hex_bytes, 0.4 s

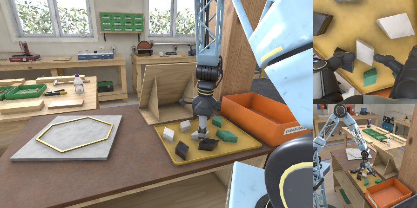R 202 410 644, 0 100 0, 24 -1 97, 46, tips 0 -36 158, 30 122 159, 0 33 160, -30 122 159. Base. Camera 1329, 0 39 92, 100 -1 0

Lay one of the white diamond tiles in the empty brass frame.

800801834800800800C218008478028008008008007DB800800800800800800800
